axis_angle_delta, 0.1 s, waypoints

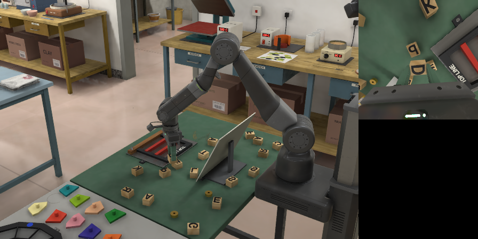R 548 165 85, -5 3 -100, 79 -61 -6, 41. Base. Camera -433 1418 1024, 54 -72 -43, -81 -59 -2

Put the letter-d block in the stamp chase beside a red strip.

position: 5.4 -3.6 0.0; rotation: 0.03 0.04 1.00 18.5; gripper: 3.0
base: -0.1 0.0 0.0
